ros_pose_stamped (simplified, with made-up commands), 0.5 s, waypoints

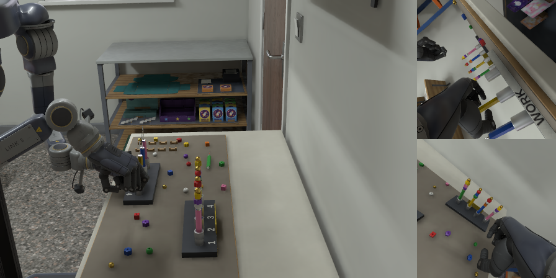R 423 -318 920, 0 0 -100, 100 1 0, 14, tips 17 26 106, 17 68 108, 7 44 74, -10 40 66, -21 39 59. L 417 -25 855, 87 48 -7, -49 87 -1, 13, tips 18 -27 106, 17 -67 108, 7 -44 74, -10 -42 65, -21 -39 58. Base. Camera 631 -1271 1462, -1 92 -39, 100 0 -3
right_pose: {position: {x: 0.4234, y: -0.3182, z: 0.9201}, orientation: {x: -0.704, y: -0.710, z: -0.001, w: 0.000}}
right_gripper: {position: 0.0144}
right_thumb: {thumb_x: 0.0175, thumb_y: 0.0264, thumb_z: 0.1064}
right_index: {index_x: 0.0172, index_y: 0.0680, index_z: 0.1080}
right_middle: {middle_x: 0.0065, middle_y: 0.0436, middle_z: 0.0738}
right_ring: {ring_x: -0.0099, ring_y: 0.0401, ring_z: 0.0658}
right_little: {little_x: -0.0214, little_y: 0.0388, little_z: 0.0592}
left_pose: {position: {x: 0.4174, y: -0.0248, z: 0.8553}, orientation: {x: -0.188, y: 0.707, z: 0.166, w: 0.662}}
left_gripper: {position: 0.0134}
left_thumb: {thumb_x: 0.0175, thumb_y: -0.0268, thumb_z: 0.1063}
left_index: {index_x: 0.0172, index_y: -0.0668, index_z: 0.1079}
left_middle: {middle_x: 0.0065, middle_y: -0.0435, middle_z: 0.0736}
left_ring: {ring_x: -0.0098, ring_y: -0.0419, ring_z: 0.0645}
left_little: {little_x: -0.0212, little_y: -0.0389, little_z: 0.0577}
base: {forward: 0.0000, left: 0.0000, turn_left: 0.000}

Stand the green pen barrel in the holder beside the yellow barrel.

right_thumb: {thumb_x: 0.0175, thumb_y: 0.0265, thumb_z: 0.1064}
right_middle: {middle_x: 0.0065, middle_y: 0.0437, middle_z: 0.0734}
right_ring: {ring_x: -0.0099, ring_y: 0.0400, ring_z: 0.0658}
right_little: {little_x: -0.0211, little_y: 0.0388, little_z: 0.0592}
left_pose: {position: {x: 0.4024, y: -0.0319, z: 0.9062}, orientation: {x: -0.199, y: 0.712, z: 0.159, w: 0.654}}
left_thumb: {thumb_x: 0.0175, thumb_y: -0.0268, thumb_z: 0.1062}
left_index: {index_x: 0.0173, index_y: -0.0664, index_z: 0.1078}
left_middle: {middle_x: 0.0065, middle_y: -0.0436, middle_z: 0.0738}
left_ring: {ring_x: -0.0097, ring_y: -0.0402, ring_z: 0.0661}
left_little: {little_x: -0.0213, little_y: -0.0389, little_z: 0.0591}
base: {forward: -0.0002, left: 0.0002, turn_left: 0.000}
